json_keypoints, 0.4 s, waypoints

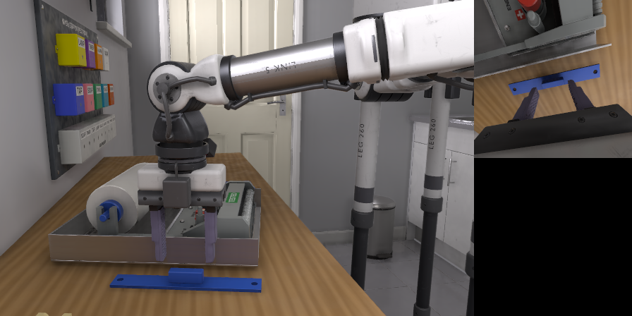R 692 79 50, 0 -1 -100, -85 53 0, 58. Base. Camera 861 564 278, -45 -87 -19, -89 46 -1
{"arm": {"points": [692.5, 79.6, 170.5, 725.5, 58.0, 50.6, 659.2, 99.6, 50.4]}, "base": [0.0, 0.0, 0.000]}

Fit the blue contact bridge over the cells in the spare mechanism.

{"arm": {"points": [692.1, 78.6, 139.4, 725.2, 57.3, 19.5, 658.6, 98.4, 19.3]}}
